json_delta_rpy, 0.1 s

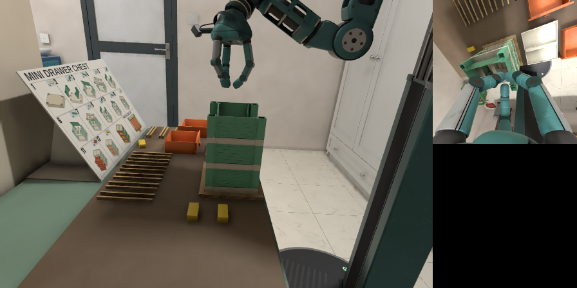R 361 172 253, -6 20 -98, -46 -87 -15, 8, tips 0 -7 153, 7 4 152, -19 11 153. Base. Camera 138 769 345, 35 -86 -38, -92 -40 5

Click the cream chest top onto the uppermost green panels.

{"arm": {"position": {"x": 1.8, "y": -17.5, "z": -19.1}, "rotation": {"roll": -2.0, "pitch": 0.3, "yaw": -5.8}, "grip": 0.04}}
